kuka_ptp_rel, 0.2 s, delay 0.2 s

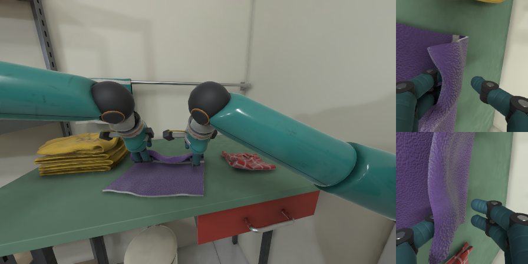R joints 50 25 -36 103 8 -86 52, 596 -102 923, 75 -2 -66, 66 -2 75, 23, tips 0 -21 145, 12 20 147, -12 19 147. L joints 81 37 -76 88 34 -61 -105, 643 36 923, 73 -12 -67, 66 -10 74, 23, tips 0 20 145, 12 -19 147, -12 -20 146. Torso joints 481. Base. Head -14 14. Camera 199 -23 1087, 94 -24 -24, -24 -97 0

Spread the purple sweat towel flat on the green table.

R: PTP_REL {A1 -0.18, A2 -0.02, A3 -0.10, A4 0.15, A5 -0.15, A6 -0.01, A7 0.10}
R: GRIP(13.5)
R: SET_thumb({thumb_x 0.0, thumb_y 2.0, thumb_z 0.0})
R: SET_index({index_x 0.0, index_y -3.3, index_z 0.0})
R: SET_middle({middle_x 0.0, middle_y -2.5, middle_z 0.0})
L: PTP_REL {A1 -0.13, A2 0.06, A3 -0.03, A4 0.23, A5 -0.18, A6 -0.07, A7 0.16}
L: GRIP(12.7)
L: SET_thumb({thumb_x 0.0, thumb_y -3.4, thumb_z 0.0})
L: SET_index({index_x 0.0, index_y 2.5, index_z 0.0})
L: SET_middle({middle_x 0.0, middle_y 1.9, middle_z 0.0})
